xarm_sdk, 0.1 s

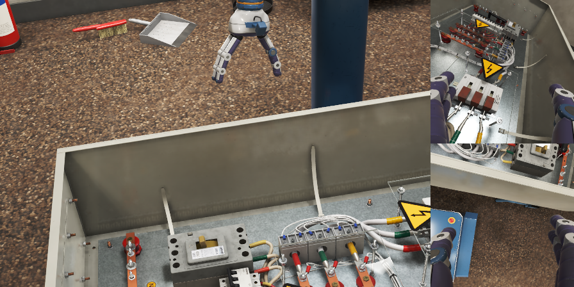R 324 -340 848, 28 -14 -95, 21 -96 20, 126, tips 0 -75 146, 12 74 147, -12 74 147. L 608 119 782, 3 -85 -52, -93 -21 31, 126, tips 0 75 145, 12 -74 147, -12 -74 147. Camera 1589 -508 1668, -78 5 -62, 13 99 -9
right.set_servo_cartesian([323.7, -339.8, 848.4, 168.0, -13.6, 15.3])
right.set_gripper_position(850)
right.move_thumb(0.0, -74.9, 145.6)
right.move_index(11.5, 73.6, 146.7)
right.move_middle(-11.5, 73.6, 146.7)
left.set_servo_cartesian([607.5, 118.8, 781.7, 149.3, -52.9, -51.7])
left.set_gripper_position(850)
left.move_thumb(0.0, 75.2, 145.4)
left.move_index(11.5, -74.1, 146.5)
left.move_middle(-11.5, -74.1, 146.5)

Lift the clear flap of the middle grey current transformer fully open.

right.set_servo_cartesian([322.6, -338.6, 847.3, 168.0, -13.3, 15.4])
left.set_servo_cartesian([606.6, 119.5, 780.9, 149.3, -52.9, -51.3])
